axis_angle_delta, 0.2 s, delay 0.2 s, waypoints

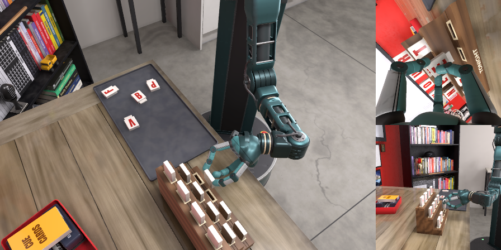R 530 -82 849, 55 -72 -41, 55 69 -47, 24, tips 0 -28 152, 2 1 142, -25 15 152. Base. Camera 920 -97 1587, -60 -9 -79, -13 99 -1

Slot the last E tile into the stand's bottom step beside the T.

position: 1.9 0.7 -2.4; rotation: -0.46 -0.74 0.49 4.0; gripper: 0.0; thumb: 0.0 1.5 -0.6; index: 0.6 0.4 0.4; middle: 2.0 -1.2 -0.9
base: 0.0 0.0 0.0
